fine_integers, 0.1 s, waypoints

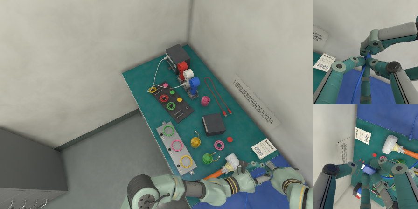R 651 -261 353, 51 -7 -86, -47 82 -34, 22, tips 0 -16 144, 18 9 146, -18 10 146. L 637 -233 342, 64 -76 -11, -23 -32 92, 3, tips 0 8 146, 9 -4 146, -9 -6 147. Base. Camera 414 86 1116, 40 24 -88, 38 -92 -8
65065,-26072,35302,-7714,25237,-3033,2153,0,-1583,14439,1765,886,14603,-1817,995,14629,63713,-23255,34233,17230,2685,8168,291,0,801,14590,854,-449,14614,-918,-552,14686,0,0,0

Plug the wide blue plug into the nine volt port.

64130,-26441,37306,-7847,25266,-3037,2105,0,-1576,14427,1775,906,14601,-1736,972,14627,62883,-22513,34740,17152,2657,8205,0,0,289,14333,217,-92,14258,-190,-84,14205,-28,-50,-1
